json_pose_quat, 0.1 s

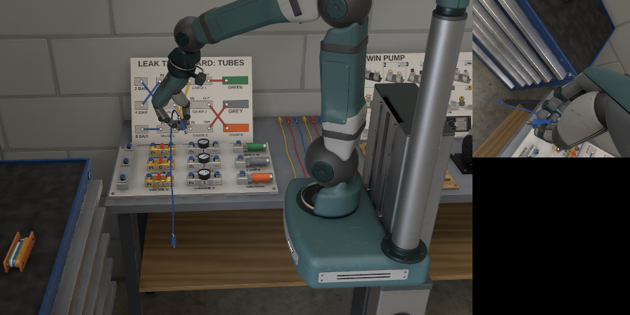R 392 -208 1148, -34 -21 -92, 94 -2 -35, 5, tips 16 34 124, 24 53 125, 7 56 125. Base. Camera 330 1038 1797, -5 -85 -52, -100 6 0
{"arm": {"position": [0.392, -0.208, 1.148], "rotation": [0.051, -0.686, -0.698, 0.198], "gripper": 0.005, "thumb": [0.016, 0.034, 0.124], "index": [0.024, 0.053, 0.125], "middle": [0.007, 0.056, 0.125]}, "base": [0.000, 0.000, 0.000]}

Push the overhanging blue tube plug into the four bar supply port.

{"arm": {"position": [0.389, -0.208, 1.149], "rotation": [0.050, -0.687, -0.698, 0.196], "gripper": 0.000, "thumb": [0.017, 0.047, 0.120], "index": [0.023, 0.049, 0.124], "middle": [0.006, 0.048, 0.122]}, "base": [-0.001, 0.000, 0.000]}
